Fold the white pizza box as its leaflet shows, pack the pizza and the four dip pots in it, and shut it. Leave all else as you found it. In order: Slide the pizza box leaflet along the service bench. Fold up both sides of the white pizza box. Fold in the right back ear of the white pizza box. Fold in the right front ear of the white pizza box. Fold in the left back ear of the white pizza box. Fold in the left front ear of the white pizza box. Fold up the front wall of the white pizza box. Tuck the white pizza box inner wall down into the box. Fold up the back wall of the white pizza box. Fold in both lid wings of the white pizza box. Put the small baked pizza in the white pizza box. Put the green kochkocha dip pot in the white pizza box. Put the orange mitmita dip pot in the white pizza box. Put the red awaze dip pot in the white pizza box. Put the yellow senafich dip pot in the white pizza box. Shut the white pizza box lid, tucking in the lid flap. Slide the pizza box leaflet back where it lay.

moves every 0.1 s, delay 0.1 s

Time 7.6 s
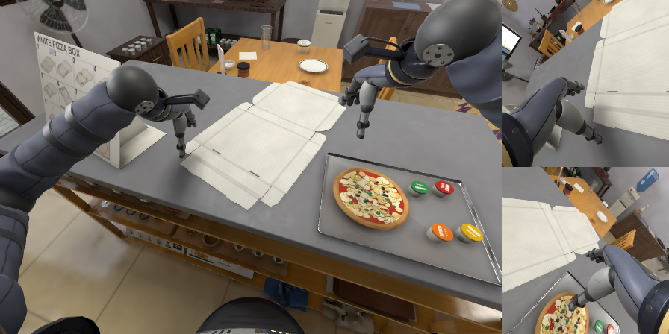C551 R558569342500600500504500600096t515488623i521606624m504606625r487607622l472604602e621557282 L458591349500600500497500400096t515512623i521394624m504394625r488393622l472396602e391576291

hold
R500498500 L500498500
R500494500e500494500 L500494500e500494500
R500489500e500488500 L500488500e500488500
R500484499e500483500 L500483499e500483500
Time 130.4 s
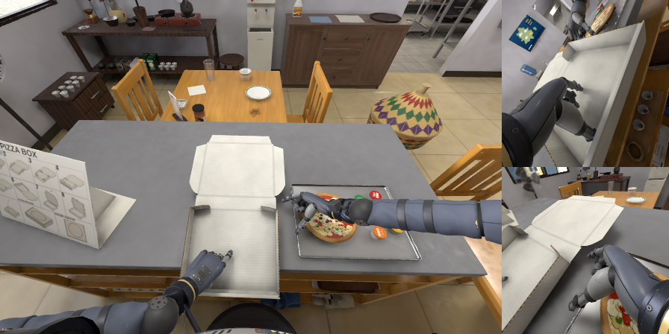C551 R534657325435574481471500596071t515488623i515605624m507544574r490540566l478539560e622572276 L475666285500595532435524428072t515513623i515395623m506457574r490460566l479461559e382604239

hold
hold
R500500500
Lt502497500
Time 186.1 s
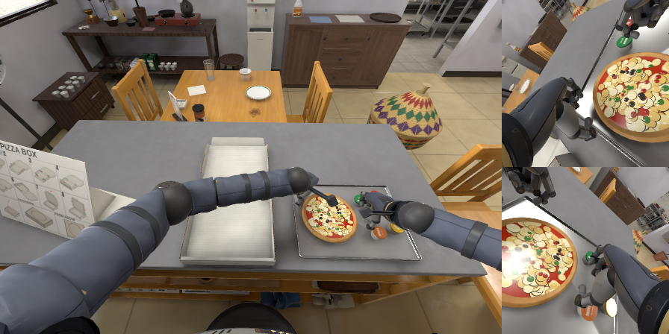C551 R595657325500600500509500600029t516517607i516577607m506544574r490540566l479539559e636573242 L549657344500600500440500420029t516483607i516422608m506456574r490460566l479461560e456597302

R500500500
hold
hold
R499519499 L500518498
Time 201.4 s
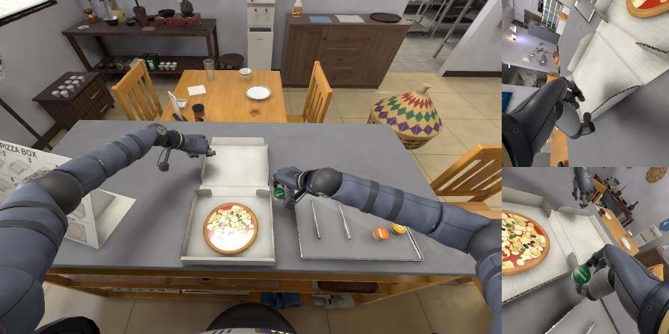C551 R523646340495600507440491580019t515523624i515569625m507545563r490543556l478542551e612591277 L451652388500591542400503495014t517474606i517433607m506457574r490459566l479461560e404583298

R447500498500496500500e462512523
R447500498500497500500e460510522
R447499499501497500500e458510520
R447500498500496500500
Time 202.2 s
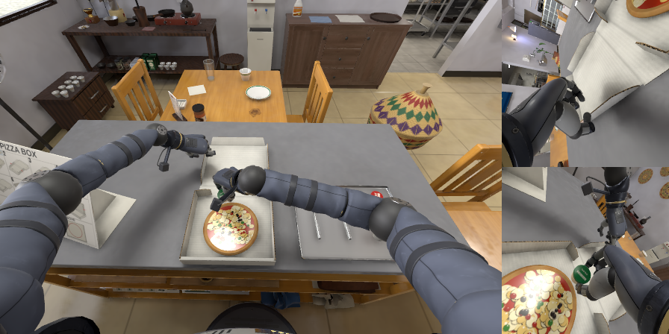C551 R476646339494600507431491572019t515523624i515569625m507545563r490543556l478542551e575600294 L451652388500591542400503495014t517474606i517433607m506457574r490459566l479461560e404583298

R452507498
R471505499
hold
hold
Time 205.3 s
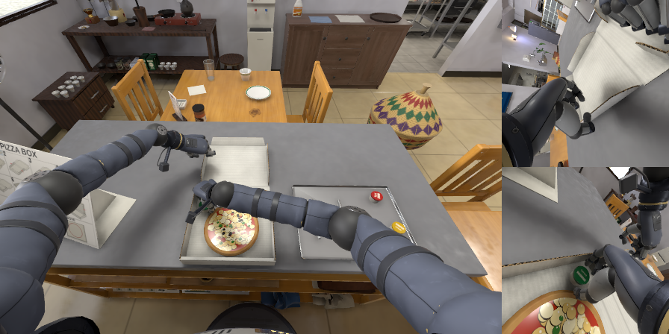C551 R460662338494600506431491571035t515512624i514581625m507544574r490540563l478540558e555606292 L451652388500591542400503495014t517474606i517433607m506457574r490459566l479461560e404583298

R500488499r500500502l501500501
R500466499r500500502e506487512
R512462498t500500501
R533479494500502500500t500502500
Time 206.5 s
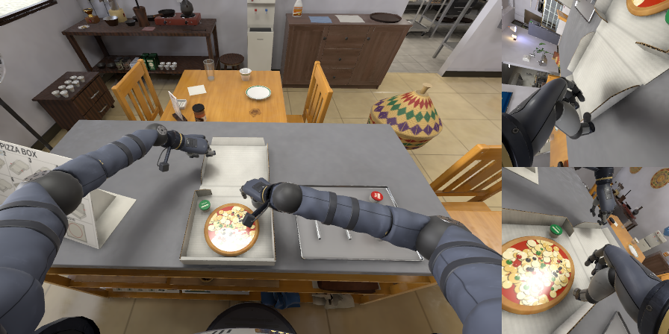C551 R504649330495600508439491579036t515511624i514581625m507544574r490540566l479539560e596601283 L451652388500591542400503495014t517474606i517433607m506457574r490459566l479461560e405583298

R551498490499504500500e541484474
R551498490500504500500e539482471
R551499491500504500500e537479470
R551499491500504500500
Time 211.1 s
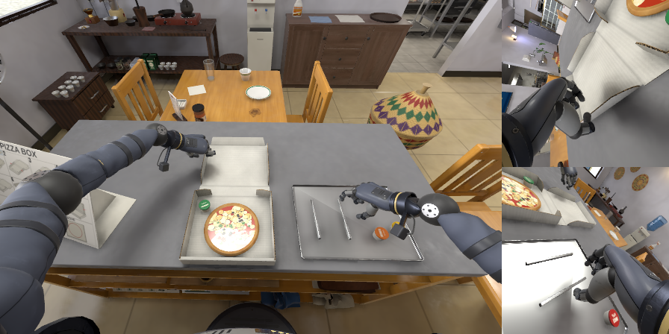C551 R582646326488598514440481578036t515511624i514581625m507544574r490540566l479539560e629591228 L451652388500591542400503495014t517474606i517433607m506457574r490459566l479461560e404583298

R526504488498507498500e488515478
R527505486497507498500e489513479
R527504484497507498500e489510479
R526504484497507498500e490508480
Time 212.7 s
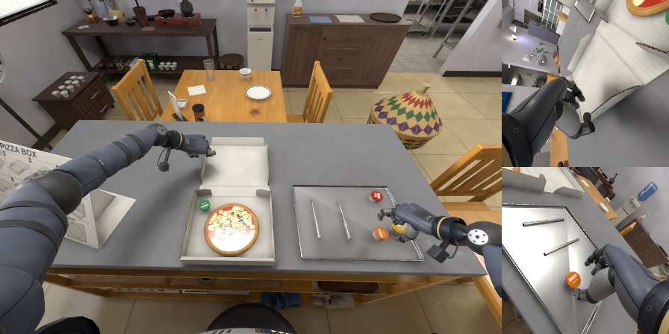C551 R608652311497600508459491591035t515512624i514581625m507544574r490540566l479539560e618602208 L451652388500591542400503495014t517474606i517433607m506457574r490459566l479461560e404583299

R500516500t500504500i500495500
R500516500500499500500t500504500i500495500
R501515500t500504500
R500509499t500504500i500496500
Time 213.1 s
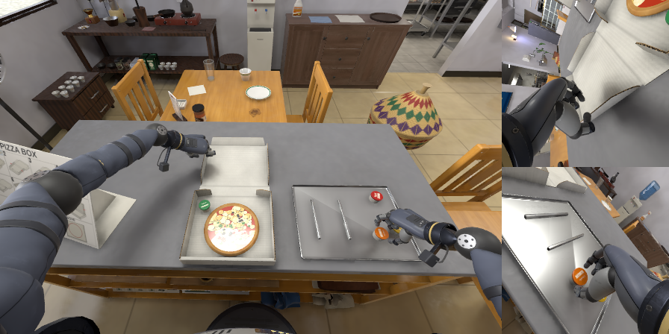C551 R608659311496600508458491591026t515517624i514574625m507544574r490540566l479539560e616604208 L451652388500591542400503495014t517474606i517433607m506457574r490459566l479461560e404583298

Rt500504500i500496500
Rt500504500i501500500
R500500500t500503500i501497500
Rt500507499i501492499m500500498r500500498l500500498
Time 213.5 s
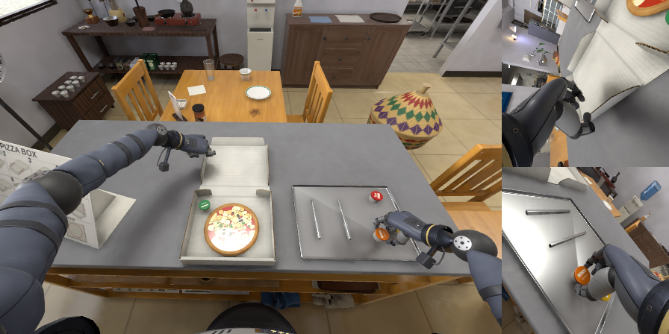C551 R608661311496600508458491590022t515520624i515572625m507544574r490540566l479539560e616605208 L451652388500591542400503495014t517474606i517433607m506457574r490459566l479461560e404583299

Rt501511498i502486497m500500497r500500497
Rm500500497l501500497
R499497500t501514497i501487497m500500497r500500497
R492481499m500500497r500500497l501500498
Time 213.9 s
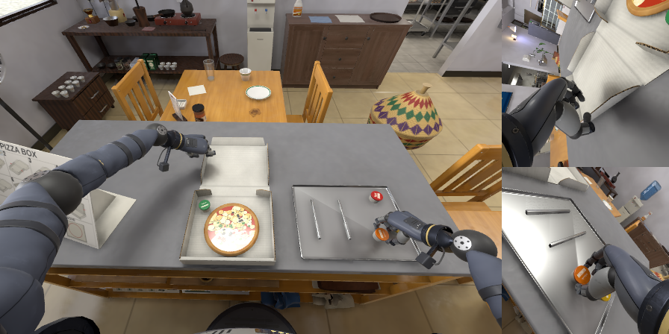C551 R608661311496600508458491590020t515522624i516569625m507544571r490540563l479539558e616605208 L451652388500591542400503495014t517474606i517433607m506457574r490459566l479461560e404583298

R483466499500498500500m500500497l500500498
R468466498500496500500m500500497r500500497l500500498
R455474497500495500500
R449484496499495500500m500500497r500501497l500501498
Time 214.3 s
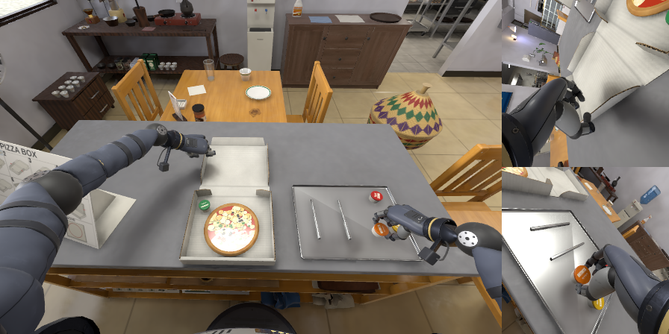C551 R600650311496600508456491589019t515522624i515569625m507544567r490540560l479540555e618602207 L451652388500591542400503495014t517474606i517433607m506457574r490459566l479461560e404583299

R447491497500496500500e491513506
R446496497500496501500e485519508
R445499496500496501500m500501498r499501498l500501498
R445500496500496500500
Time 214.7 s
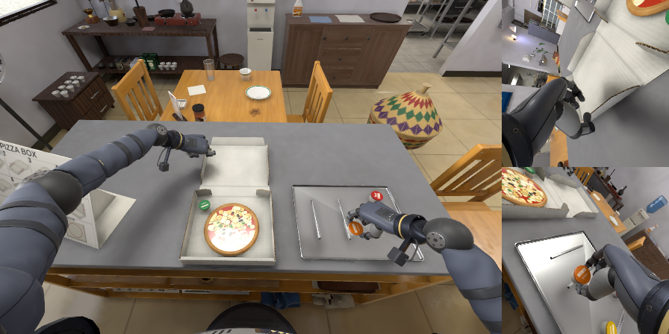C551 R577645309496600507450492586019t515523624i515569625m507544565r490541558l479541553e614607210 L451652388500591542400503495014t517474606i517433607m506457574r490459566l479461560e404583298

R445500496500496500500
R445500497500496500500r500502499
R446500497500497500500e468526514
R446500496500497501500e464525514
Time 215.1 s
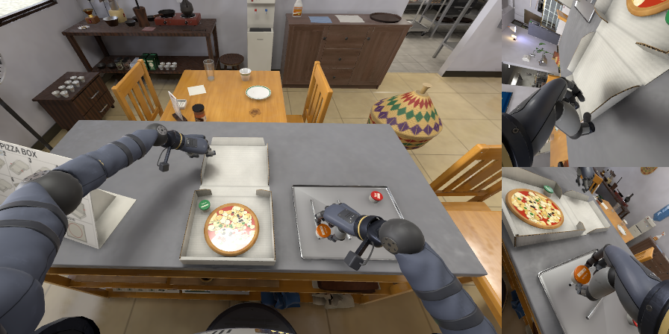C551 R552646307496600507445492583019t515523624i515569625m507545563r490542556l478541551e604617216 L451652388500591542400503495014t517474606i517433607m506457574r490459566l479461560e404583299

R445500496500496501500e463522514
R445499496500496500500
R445500496500496500500
R445500496500496501500
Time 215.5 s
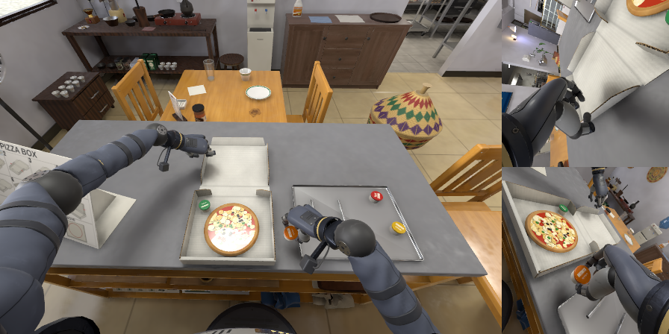C551 R528646306495600507440492580019t515523624i515569625m507545563r490543556l478541551e588627223 L451652388500591542400503495014t517474606i517433607m506457574r490459566l479461560e404583299

R445500497500496501500
R446499497500496500500e472507523
R445499496500497500500e484502534
R446500496500497500500e488499540
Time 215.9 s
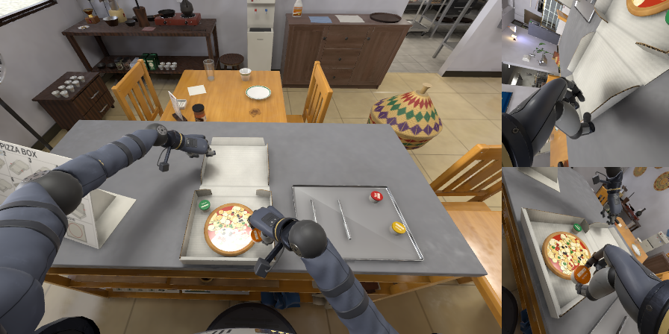C551 R503646304495600506436492576019t515523624i515569625m507545563r490543556l478541551e572632231 L451652388500591542400503495014t517474606i517433607m506457574r490459566l479461560e404583299

R446501496500496501500e483498540
R446501496500496501500e472499529
R446501496500497501500
R446504496500497501500
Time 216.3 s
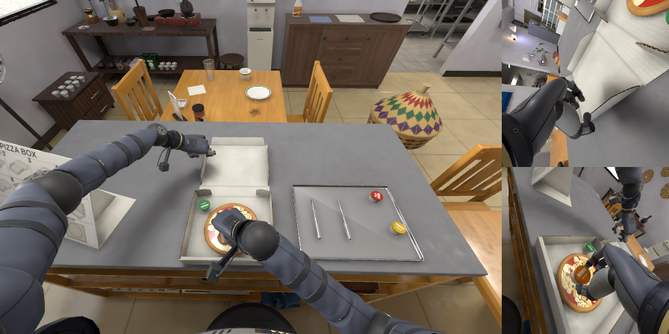C551 R479646302495600506432492573019t515523624i515570625m507545563r490543556l478541551e563632246 L451652388500591542400503495014t517474606i517433607m506457574r490459566l479461560e404583298

R450507496e468494518
R470505498e485494517
R492502500
hold
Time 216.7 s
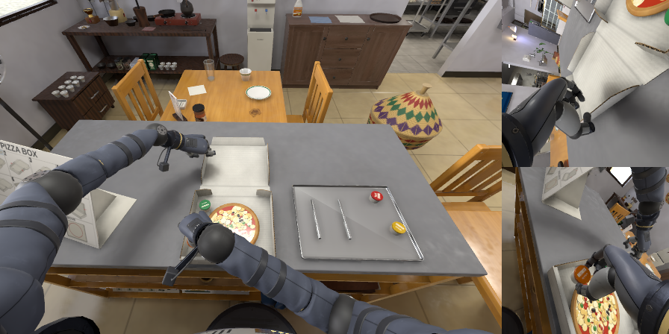C551 R459648301495600506430492571019t515523624i515570625m507545563r490543556l478541551e550630253 L451652388500591542400503495014t517474606i517433607m506457574r490459566l479461560e405583299

hold
hold
hold
R500500501
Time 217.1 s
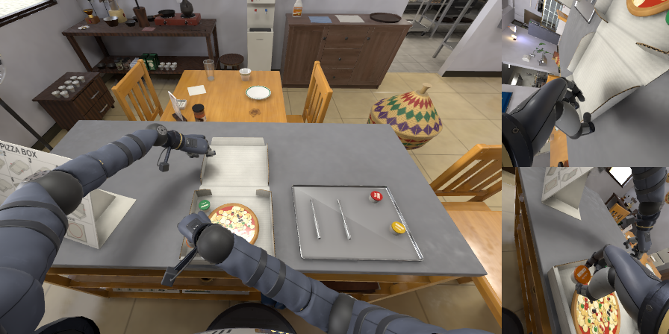C551 R459648301494600506430491571019t515523624i515569625m507545563r490543556l478541551e549630253 L451652388500591542400503495014t517474606i517433607m506457574r490459566l479461560e404583299

hold
R501500501
R500500500
hold
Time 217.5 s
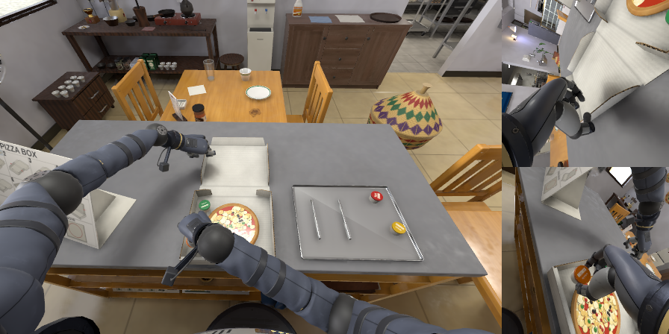C551 R459648301494600506430491571019t515523624i515569625m507545563r490543556l478541551e550630253 L451652388500591542400503495014t517474606i517433607m506457574r490459566l479461560e404583298

hold
R499516499e509499508
R499531499e513499508
R500532500e509500500
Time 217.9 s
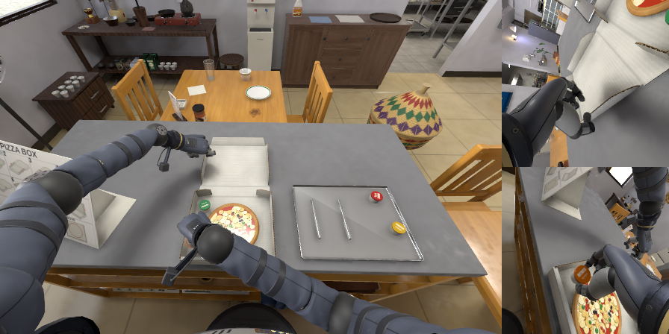C551 R459651301494600506430491571019t515523624i515570625m507545563r490543556l478541551e551630254 L451652388500591542400503495014t517474606i517433607m506457574r490459566l479461560e405583299

R500524500500500500500
R500513500
R500504500
hold
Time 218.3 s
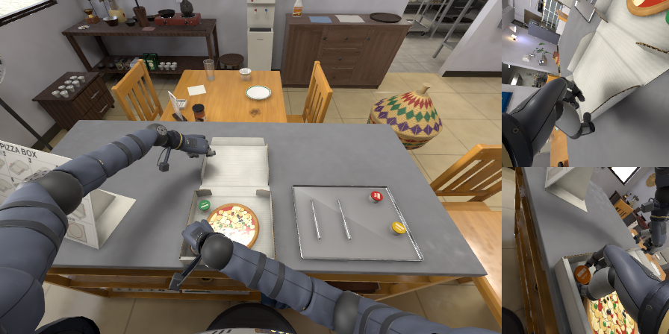C551 R459662301494600506430492571019t515523624i515570625m507545563r490543556l478541551e553630254 L451652388500591542400503495014t517474606i517433607m506457574r490459566l479461560e404583299

hold
Rt501506499i501494499
Rt499500500i500499500
Rt500498500i500501500
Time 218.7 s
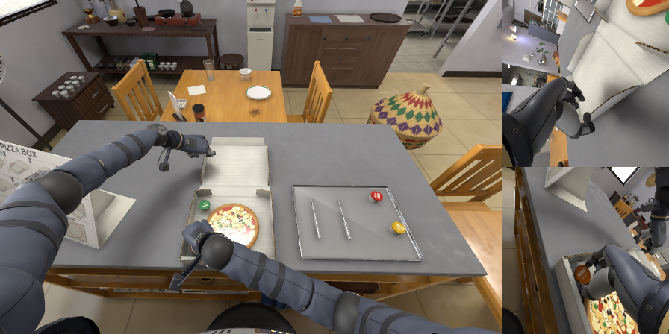C551 R459662301494600506430492571020t515522624i515570625m507545563r490543556l478541551e553630254 L451652388500591542400503495014t517474606i517433607m506457574r490459566l479461560e404583298

Rt500497500i500503500
Rt500497500i500504500
Rt500493500i500509500m500499503r500499502l500499502
Rt500493500i500509500m500500506r500496503l500499504
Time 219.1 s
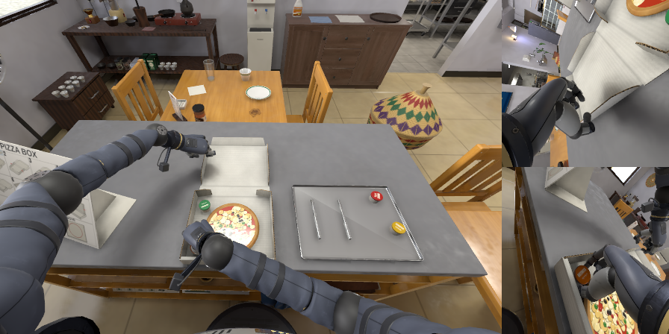C551 R459662301494600506430492571024t515519624i514573625m507545563r490543556l478541551e554630254 L451652388500591542400503495014t517474606i517433607m506457574r490459566l479461560e404583298

Rm500500506r500499505l500499503
Rt500497500m499500506r500499503l501499505
Rm499499505r500501505
Rt501498500m500499504l501499504
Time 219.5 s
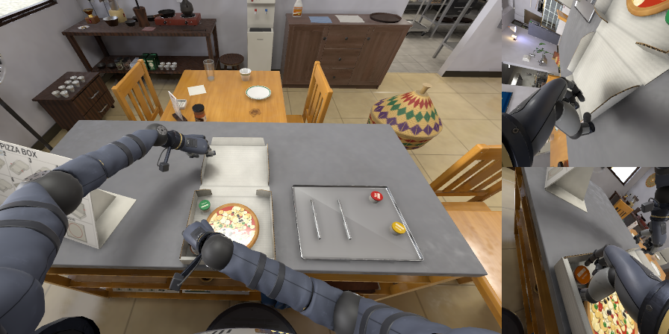C551 R459662301494600506430492571034t515513624i514582625m507544570r490541560l478540555e554630254 L451652388500591542400503495014t517474606i517433607m506457574r490459566l479461560e404583298

Rm500500503r500501503l500500502
Rt501498500i501500500r500500502
Rl500500501
R500487499
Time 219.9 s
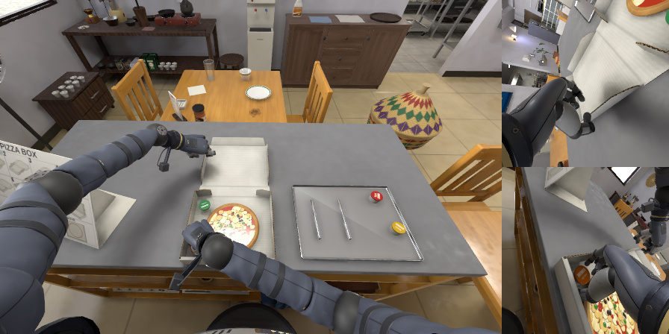C551 R459662301494600506430492571035t515512624i515582625m506544574r490541565l478539559e554630254 L451652388500591542400503495014t517474606i517433607m506457574r490459566l479461560e404583298

R500465499r500499501
R512462503500501500500
R533480510500502500500
R548495514500503500500t500501500
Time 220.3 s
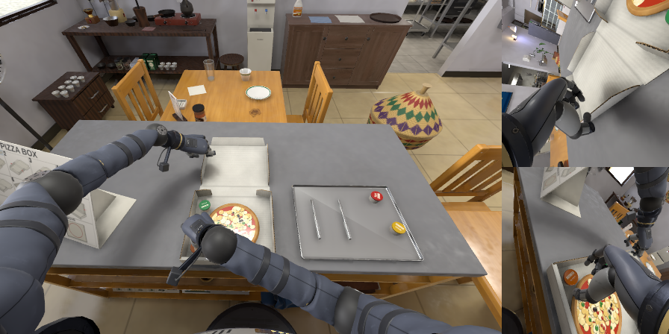C551 R463650302494600506431491572036t515511624i515582625m506544574r490540566l478539560e554629256 L451652388500591542400503495014t517474606i517433607m506457574r490459566l479461560e405583299

R552499515500504500500
R552499514500504500500e543496499
R551499514500504499500e543493499
R550498515500504499500
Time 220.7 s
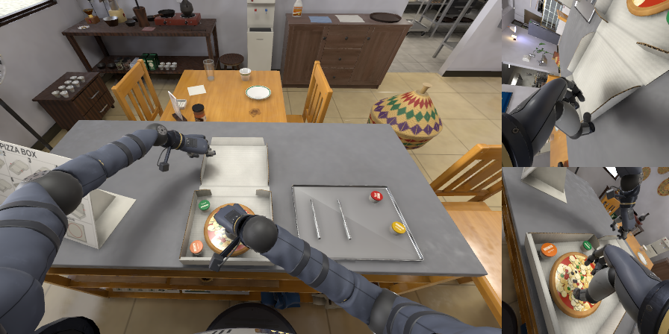C551 R485649309494600507435491576036t515512624i515582625m506544574r490540566l479539560e571628255 L451652388500591542400503495014t517474606i517433607m506457574r490459566l479461560e404583299

R550499515499504500500
R551499515500504500500
R552499515500504500500
R551499514500504500500
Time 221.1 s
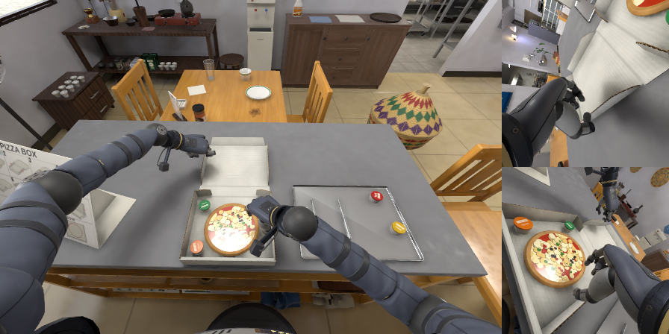C551 R508648315495600507440491579036t515512624i515582625m506544574r490540566l479539560e589624252 L451652388500591542400503495014t517474606i517433607m506457574r490459566l479461560e404583298

R551498514500503500500
R551498515500503500500
R551499515500504500500
R551499515500504500500
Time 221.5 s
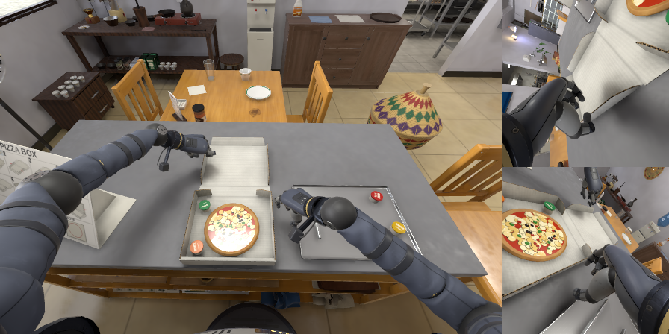C551 R531648322495600507444491582036t515512624i515582625m506544574r490540566l479539560e606615248 L451652388500591542400503495014t517474606i517433607m506457574r490459566l479461560e404583298

R551499515500504499500
R551499515500504499500
R550498514500504500500
R550498514500504500500
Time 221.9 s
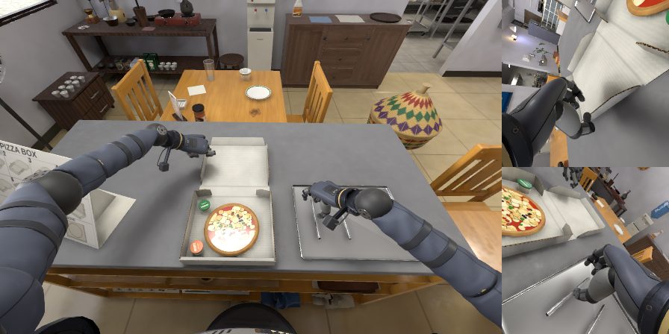C551 R554647329496600508449491586036t515512624i515582625m506544574r490540566l479539560e619603244 L451652388500591542400503495014t517474606i517433607m506457574r490459566l479461560e404583298

R551499515500504500500
R551499515500504500500
R551499515500504500500
R551499515500504500500
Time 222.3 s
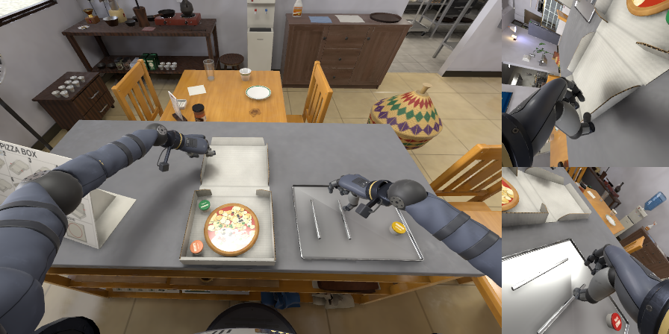C551 R576647335496600508455491589036t515512624i515582625m506544574r490540566l479539560e628592242 L451652388500591542400503495014t517474606i517433607m506457574r490459566l479461560e404583299

R551499515500503500500
R550501514500502500500
R550506514
R550508515
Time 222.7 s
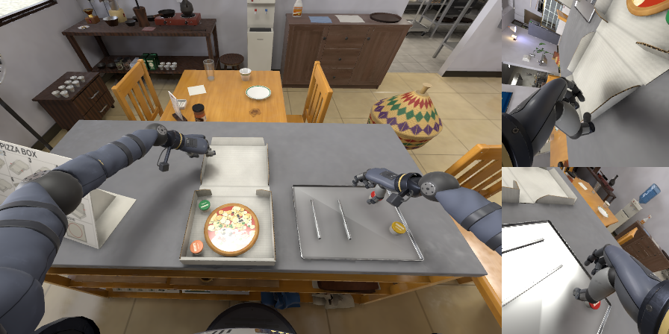C551 R599647342496600508458491590036t515512624i515582625m506544574r490540566l479539560e631585242 L451652388500591542400503495014t517474606i517433607m506457574r490459566l479461560e404583299

R550509514
R538507511
R517503505
hold
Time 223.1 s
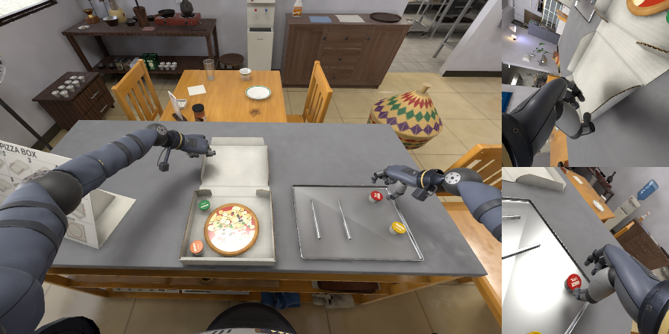C551 R617650347495600508458491590036t515512624i515582625m506544574r490540566l479539560e629587245 L451652388500591542400503495014t517474606i517433607m506457574r490459566l479461560e404583298

hold
hold
hold
R501508499t500505500i500495500
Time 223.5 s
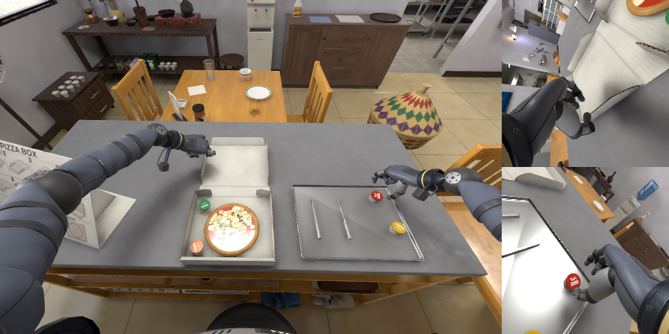C551 R617650347496600508458491590036t515512624i515582625m506544574r490540566l479539560e630588246 L451652388500591542400503495014t517474606i517433607m506457574r490459566l479461560e404583299

R501515499
R500517499i500495500
R500516499500501499500t500504500i500495500
R501516499t500504500
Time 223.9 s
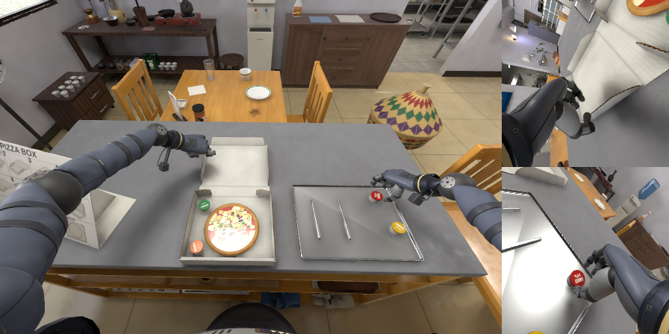C551 R617656347496600508458492591029t515516624i515577625m506544574r490540566l479539560e628590246 L451652388500591542400503495014t517474606i517433607m506457574r490459566l479461560e404583298

R501516499i500496500
R500510499t500504500i500496500
Ri500496500
Rt499504500i499496500
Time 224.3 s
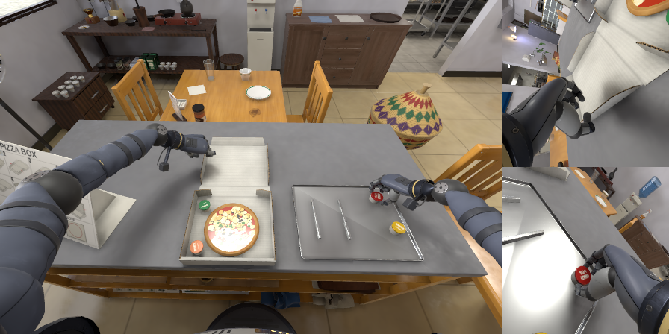C551 R618662347497600508459492591022t516520624i515572625m506544574r490540566l479539560e626593247 L451652388500591542400503495014t517474606i517433607m506457574r490459566l479461560e404583298

Rt500502500i500497500
Rt500507499i501493499m500500498r500500498l500500498
Rt501512498i502488497m500500497r500500497l501500497
Ri501488497m500500497
R499496500t501514497i501487497m500500497r500500497l501501497
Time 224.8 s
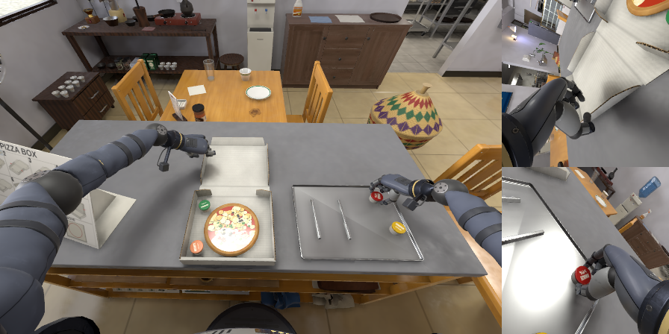C551 R618662347497600508459492591020t515522624i516570625m506544573r490540564l479539558e626593247 L451652388500591542400503495014t517474606i517433607m506457574r490459566l479461560e404583298

R493480500500499500500m500500497r500500497
R485464499500497500500m500500497l500500498
R471463497500495500500m500500497r500500497l500500498
R458471496500494500500
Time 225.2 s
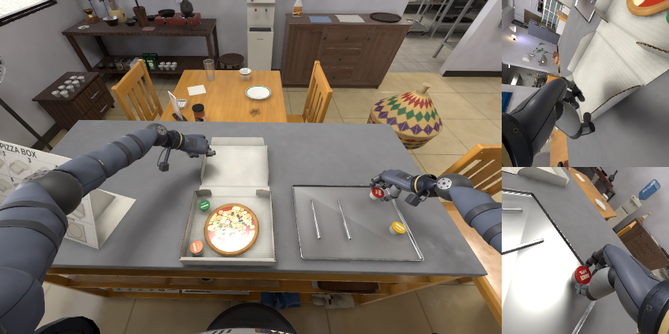C551 R614653346497600508457492590019t515522624i515570625m506544569r490540561l479540555e629589245 L451652388500591542400503495014t517474606i517433607m506457574r490459566l479461560e404583298

R451484496500495500500m500500497r500501497l500501498
R448495496500495501500
R446500496500495501500m500500497l500501498e494509508
R446500496500495500500m500501498r499501499
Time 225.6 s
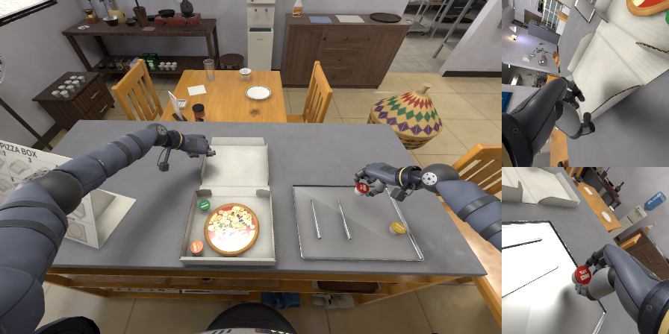C551 R594645345496600508450492586019t515522624i515570625m506544566r490541558l479541553e629588246 L451652388500591542400503495014t517474606i517433607m506457574r490459566l479461560e404583299

R446500496500495500500
R446500496500495501500
R446500496500495501500m500501499r500501499l500501499
R447500495500495500500
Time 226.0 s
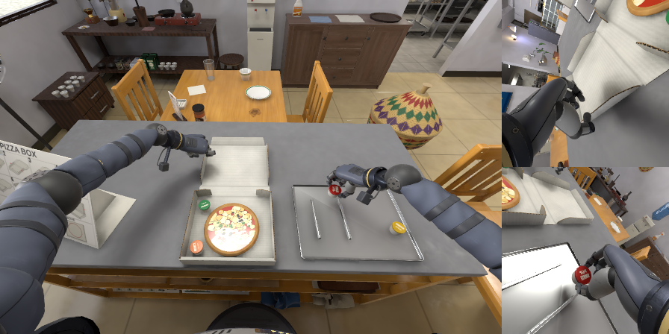C551 R570646343495600507443491582020t515522624i515570625m506545564r490542557l478541552e624594251 L451652388500591542400503495014t517474606i517433607m506457574r490459566l479461560e404583299

R447501495500495500500
R446500496500495500500
R446500496500495500500
R446500495500495500500
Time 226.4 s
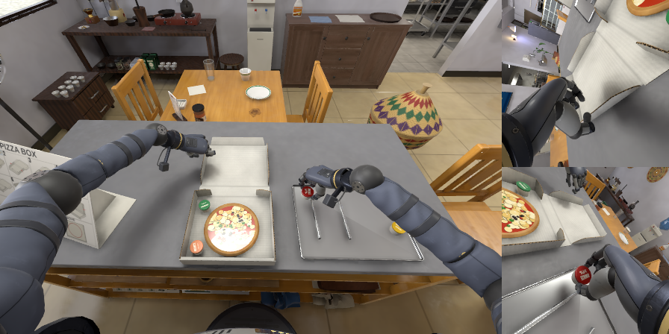C551 R546646341495600507437492577020t515522624i515570625m506546563r490542556l478542551e614603258 L451652388500591542400503495014t517474606i517433607m506457574r490459566l479461560e404583298

R446499495500495500500
R447500496500496500500
R448505496500497501500
R452509496500497501500
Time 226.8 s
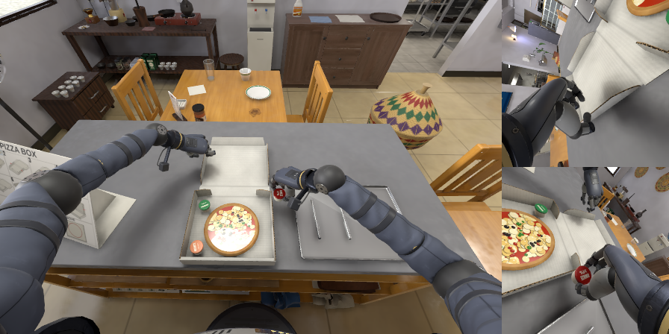C551 R522646339495600506432492573020t515522624i515570625m506546563r490542556l478542551e601611266 L451652388500591542400503495014t517474606i517433607m506457574r490459566l479461560e404583298

R471506497
R491501499
hold
hold
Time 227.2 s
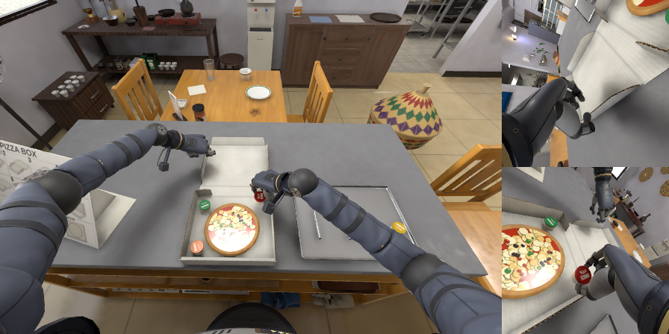C551 R509648338494600506430492571020t515522624i515570625m506546563r490542556l478542551e591615269 L451652388500591542400503495014t517474606i517433607m506457574r490459566l479461560e405583298

hold
R500516500
R501531500
R501532499
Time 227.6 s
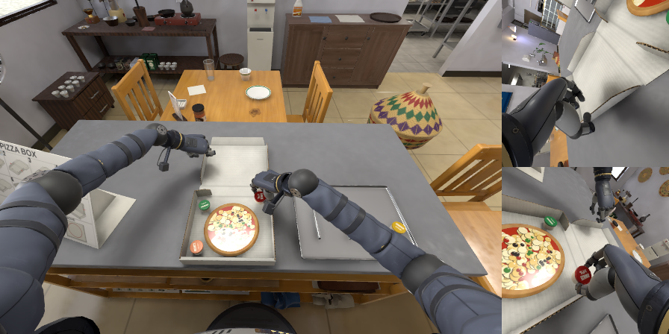C551 R509651338494600506430491571020t515522624i515570625m506546563r490542556l478542551e591616269 L451652388500591542400503495014t517474606i517433607m506457574r490459566l479461560e404583298

R501524499
R500513499
hold
R500500500
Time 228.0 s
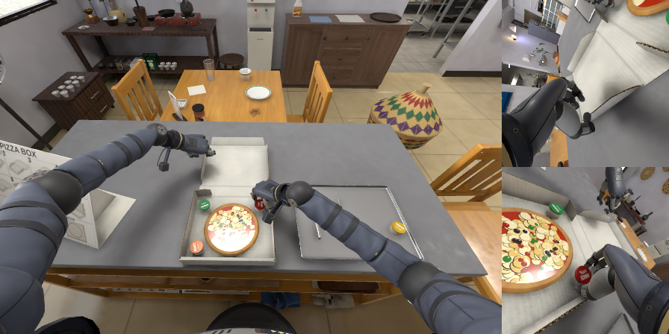C551 R509662338494600506430491571020t515522624i515570625m506546563r490542556l478542551e590618266 L451652388500591542400503495014t517474606i517433607m506457574r490459566l479461560e404583298

R500500500
Rt501510498i501490498r500501500
Rt500503500i500497500r500501500
Rt500499500i500501500r500499500
